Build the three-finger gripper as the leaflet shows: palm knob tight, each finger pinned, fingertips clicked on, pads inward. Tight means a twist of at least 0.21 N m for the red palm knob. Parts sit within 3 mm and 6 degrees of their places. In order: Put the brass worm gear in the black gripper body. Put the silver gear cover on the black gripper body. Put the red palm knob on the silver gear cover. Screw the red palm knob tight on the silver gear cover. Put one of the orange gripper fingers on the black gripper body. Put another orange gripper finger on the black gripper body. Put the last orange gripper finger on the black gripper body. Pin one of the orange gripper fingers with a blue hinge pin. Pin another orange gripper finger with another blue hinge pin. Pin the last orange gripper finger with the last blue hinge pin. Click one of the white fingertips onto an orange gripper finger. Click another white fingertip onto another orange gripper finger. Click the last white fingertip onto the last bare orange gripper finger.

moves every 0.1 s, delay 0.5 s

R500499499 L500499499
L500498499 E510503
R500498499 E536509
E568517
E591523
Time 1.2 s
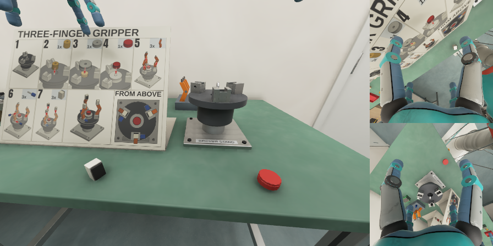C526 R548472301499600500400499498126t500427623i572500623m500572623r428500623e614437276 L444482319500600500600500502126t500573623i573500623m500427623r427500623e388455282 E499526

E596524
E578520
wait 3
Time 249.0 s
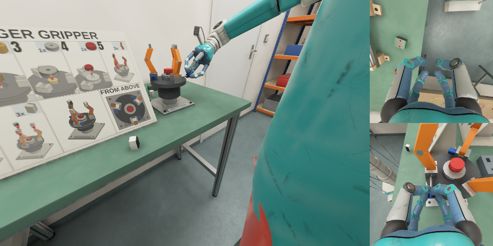C533 R502523380436559451490557581012t500491618i504500617m500517623r484500622e578466352 L368499204499600496599502512023t500518623i518500623m500482623r482500623e393464141 E447533

R497498498
R497498497
R497498497 L500498499
R498498497
hold
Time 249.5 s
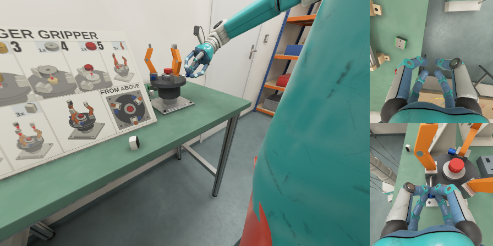C533 R502523379436559451490557581012t500491618i504500617m500517623r484500622e578466351 L368499204499600496599502512023t500518623i518500623m500482623r482500623e393464141 E447533

hold
R500498500
R502498501
R502499500501500499500
R500499498503500497500
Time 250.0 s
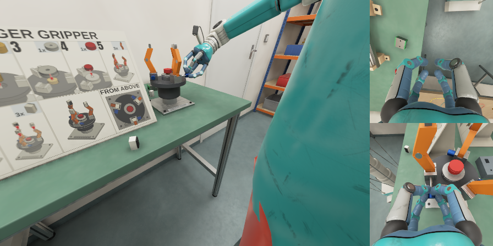C533 R501523379435559451491557581012t500491618i504500617m500517623r484500622e578465351 L367498204498600496599502512023t500518623i518500623m500482623r482500623e392464141 E447533

R498498497
R497498497
hold
hold
hold
hold
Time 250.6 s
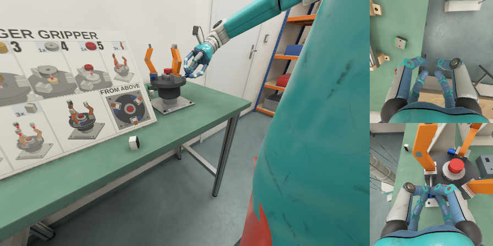C533 R501523379437561452492556582012t500491618i505500617m500517623r484500622e578465351 L367498204499600496599502512023t500518623i518500623m500482623r482500623e392464141 E447533

R498498497
R496498495
R497497496
hold
hold
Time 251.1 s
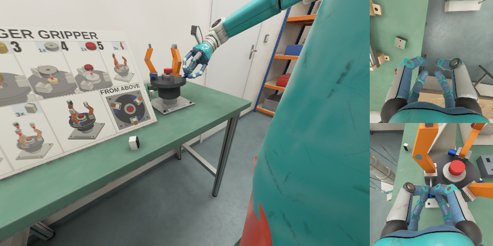C533 R501523378437562453492555583012t500491618i505500617m500517623r484500622e579465351 L367498204499600496599502512023t500518623i518500623m500482623r482500623e393464141 E447533

hold
hold
hold
hold
hold
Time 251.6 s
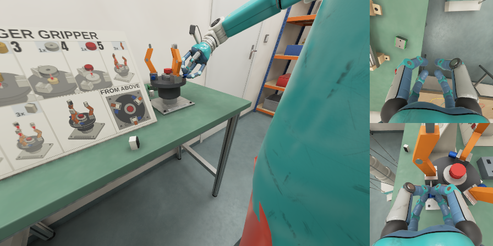C533 R499523377437562453492555583012t500491618i505500617m500517623r484500622e579464351 L367498204499600496599502512023t500518623i518500623m500482623r482500623e393464141 E447533

R498498497
R495498495
R494498494
R495498494
R495498495
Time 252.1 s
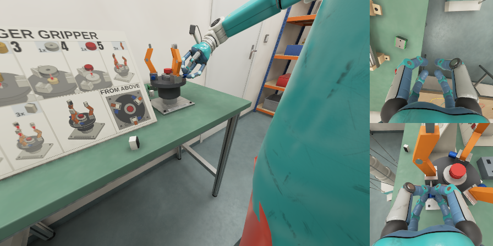C533 R499523377437562453492555583012t500491618i505500617m500517623r484500622e579464351 L367498204499600496599502512023t500518623i518500623m500482623r482500623e393464141 E447533

R496498496
hold
hold
Rt500502499m500482490
R501498500t500498501i501500501m500487493r512500494
